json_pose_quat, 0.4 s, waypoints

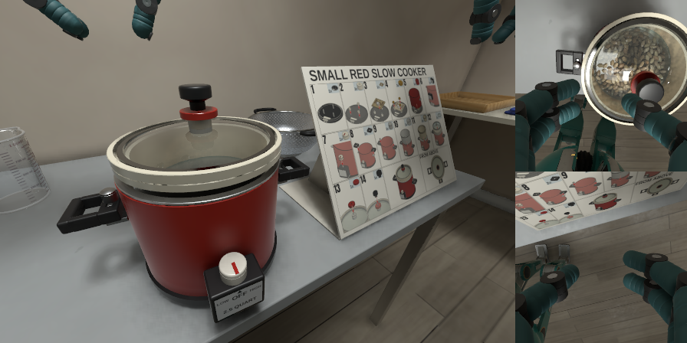R 437 -380 310, -1 -4 -100, 7 -100 4, 40, tips 0 -29 146, 12 28 147, -12 28 146. L 450 71 308, -1 0 -100, 25 -97 0, 37, tips 0 27 145, 12 -27 146, -12 -27 146. Base. Head -12 29. Camera 197 -18 273, 86 -18 -48, -20 -98 0
{"right": {"position": [0.437, -0.380, 0.310], "rotation": [0.022, 0.999, 0.036, -0.005], "gripper": 0.040, "thumb": [0.000, -0.029, 0.146], "index": [0.012, 0.028, 0.147], "middle": [-0.012, 0.028, 0.146]}, "left": {"position": [0.450, 0.071, 0.308], "rotation": [0.000, 0.992, 0.124, -0.005], "gripper": 0.037, "thumb": [0.000, 0.027, 0.145], "index": [0.012, -0.027, 0.146], "middle": [-0.012, -0.027, 0.146]}, "base": [0.000, 0.000, 0.000], "head": [-0.203, 0.505]}

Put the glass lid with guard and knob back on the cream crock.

{"right": {"position": [0.437, -0.380, 0.311], "rotation": [0.023, 0.999, 0.036, -0.005], "middle": [-0.012, 0.028, 0.147]}, "left": {"position": [0.444, 0.181, 0.307], "rotation": [-0.001, 0.992, 0.124, -0.007], "gripper": 0.040, "thumb": [0.000, 0.029, 0.146], "index": [0.012, -0.028, 0.147], "middle": [-0.012, -0.028, 0.146]}, "head": [-0.201, 0.505]}
